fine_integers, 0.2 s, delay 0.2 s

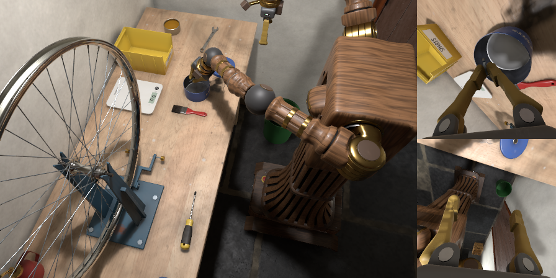R 366 -228 1202, -3 0 -100, 0 -100 0, 100. L 631 -141 974, 46 -19 -87, -81 33 -49, 4. Camera 339 690 1998, 14 -47 -87, -97 -24 -3
36635,-22778,120215,31382,32,-444,10000,63115,-14097,97373,-15591,23124,-6129,377

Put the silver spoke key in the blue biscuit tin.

36616,-22734,115658,31387,28,-434,10000,63188,-14184,92694,-15583,23120,-6135,0
